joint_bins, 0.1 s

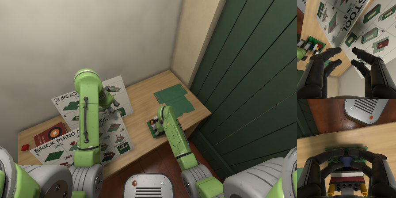R joints -18 -12 28 78 142 115 48, 417 -88 33, 0 0 -100, -38 93 0, 8, tips 19 -12 130, 18 11 131, -18 16 133, -18 -15 133. L joints 0 -40 86 80 58 -146 -61, 451 199 305, 26 0 -97, 47 87 13, 25, tips 19 21 147, 18 -21 146, -18 -20 147, -18 20 147. Torso joints 827. Base. Head 0 55. Camera 103 0 864, 57 0 -82, 0 -100 0

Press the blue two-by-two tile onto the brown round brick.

128 128 128 128 128 129 128 22 128 126 128 128 130 128 128 129 127 128 126 128 128 128 128 128 128 128 128 51 128 128 128 128 128 128 128 128 128 128 128 128 128 128 128 128 128 128
